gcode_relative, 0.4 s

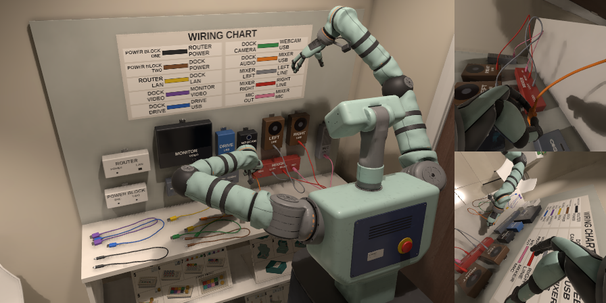R 534 -81 606, 44 -29 -85, 27 94 -19, 81, tips 13 -10 103, 18 89 104, 3 90 105. L 558 125 178, 57 17 -80, -26 97 1, 5, tips 15 -26 91, 15 -50 92, 5 -38 53. Base. Camera -511 614 921, 82 -30 -48, -34 -94 1

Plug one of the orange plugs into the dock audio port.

T2 G91 G1 X13.0 Y22.7 Z-26.6 A-0.9 B1.5 C-14.3 S0.0
